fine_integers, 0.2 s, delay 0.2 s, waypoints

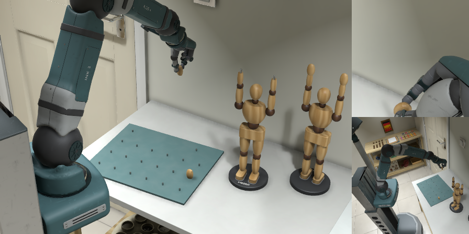R 606 245 336, -3 18 -98, 99 14 0, 4, tips 15 32 124, 16 58 126, 6 44 66. Camera -395 -1052 1194, 51 67 -54, 80 -60 0
60622,24550,33599,-19658,-22565,-1802,405,1493,3175,12444,1595,5785,12559,638,4374,6624

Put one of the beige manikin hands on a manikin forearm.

63706,15332,38169,-21472,-20960,-2029,0,1693,3775,12344,1678,5122,12366,632,4367,6602
